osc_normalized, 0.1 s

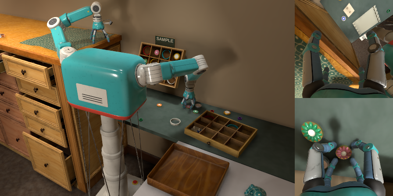R 500 -341 12, -1 0 -100, 62 78 0, 51, tips 0 -33 123, 33 0 123, 0 32 123, -32 0 123. L 386 289 461, 0 0 -100, 0 -100 0, 126, tips 0 73 123, 73 0 123, 0 -73 123, -73 0 123. Base. Camera -1083 -797 1021, 78 38 -50, 43 -90 -2

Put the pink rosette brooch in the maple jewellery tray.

[0.000, 0.000, 0.000, 0.000, 0.000, 0.000, 0.18, 0.000, 0.000, 0.000, 0.000, 0.000, 0.000, 0.000, 0.000, 0.000, 0.000, 0.000, 0.000, 0.000, 0.000, 0.000, 0.000, 0.000, 0.000, -1.00, 0.000, 0.000, 0.000, 0.000, 0.000, 0.000, 0.000, 0.000, 0.000, 0.000, 0.000, 0.000, 0.000, 0.000, 0.000]
